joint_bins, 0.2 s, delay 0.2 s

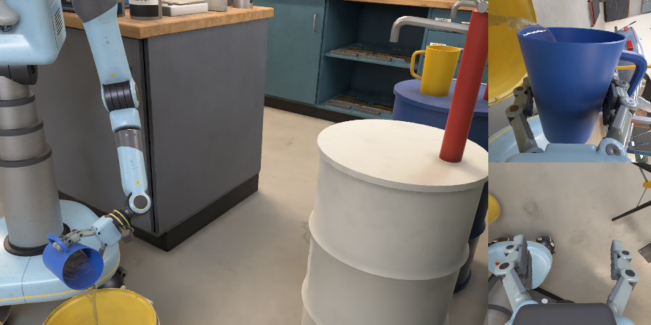R joints 28 29 97 31 -115 4, 485 -406 677, 0 0 -100, 0 -100 0, 104. L joints -4 9 52 -67 55 -63, 326 164 387, 59 -73 -35, 0 -43 90, 92. Torso joints 267. Camera 1313 406 1106, -89 18 -42, 18 98 3

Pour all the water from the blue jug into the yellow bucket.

128 128 128 128 128 128 255 133 130 123 124 135 145 202 128
